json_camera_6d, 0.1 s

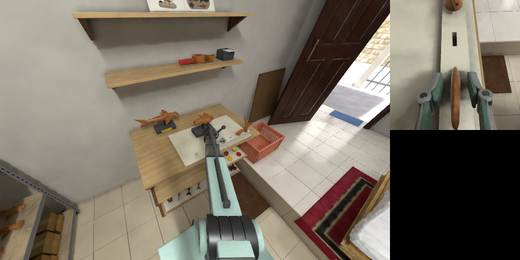R 240 81 1120, 62 29 73, 49 58 -65, 36. Base. Camera 877, 0 -74 -67
{"arm": {"position": [0.240, 0.081, 1.120], "rotation": [0.612, -0.761, -0.216, 0.492, 0.579, -0.650], "gripper": 0.036}, "base": [0.000, 0.000, 0.000]}

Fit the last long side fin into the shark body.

{"arm": {"position": [0.242, 0.082, 1.122], "rotation": [0.612, -0.761, -0.215, 0.491, 0.579, -0.651], "gripper": 0.036}, "base": [0.000, 0.000, 0.000]}
